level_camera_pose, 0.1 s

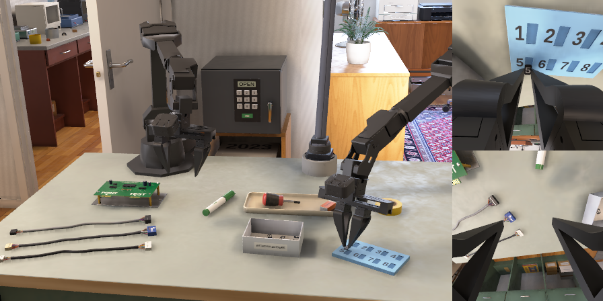R -117 461 1214, -7 99 -9, 94 3 -33, 66. L 230 570 1052, -20 95 -25, 79 1 -61, 9. Camera 603, -1 32 95, 100 3 0
R471615554493599491594503467066 L558642513480595475579501439009

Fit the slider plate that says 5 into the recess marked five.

L558643513480595475579501439009
